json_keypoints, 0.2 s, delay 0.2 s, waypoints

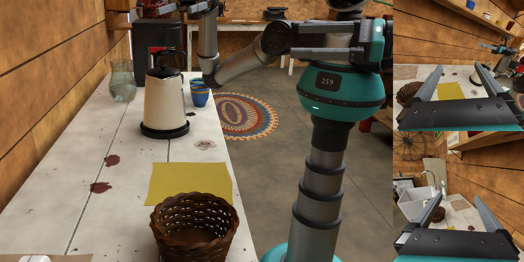R 322 -330 432, 94 32 -7, 32 -95 -7, 80. L 356 45 402, 32 -95 -7, -87 -32 37, 80. Camera 984 353 507, -68 -62 -40, -68 74 0
{"right": {"points": [209.1, -368.5, 440.8, 306.4, -282.4, 436.1, 338.3, -376.9, 428.8]}, "left": {"points": [318.0, 158.2, 410.5, 312.4, 28.7, 420.5, 399.7, 60.7, 383.7]}}

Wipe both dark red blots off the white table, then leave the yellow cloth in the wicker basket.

{"right": {"points": [216.0, -358.0, 435.5, 313.3, -272.0, 430.8, 345.2, -366.5, 423.5]}}
